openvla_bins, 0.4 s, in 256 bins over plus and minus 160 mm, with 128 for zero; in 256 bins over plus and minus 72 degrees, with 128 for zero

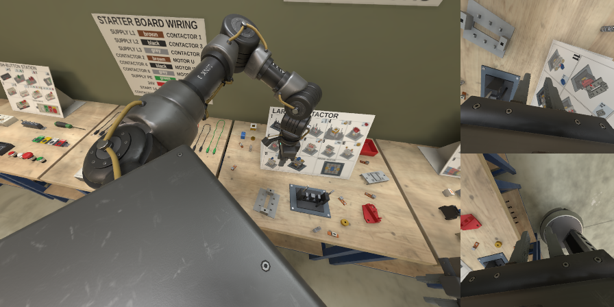R 488 335 377, 0 62 78, -26 75 -60, 30. L 215 29 653, 4 62 78, 9 -78 61, 27. Base. Head 51 51. Camera 654, 0 -62 -78

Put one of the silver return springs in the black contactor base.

128 128 128 128 128 128 69 72 92 154 128 132 123 62 128 128 128 128 128
